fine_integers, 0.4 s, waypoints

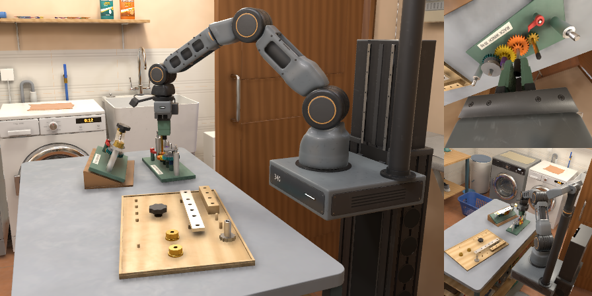R 424 -383 130, 0 0 -100, -34 -94 0, 14. Base. Camera 804 1060 439, -36 -90 -24, -93 38 0
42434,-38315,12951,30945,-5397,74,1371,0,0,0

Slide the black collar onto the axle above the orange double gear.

42423,-38306,9513,30946,-5403,79,47,0,0,1
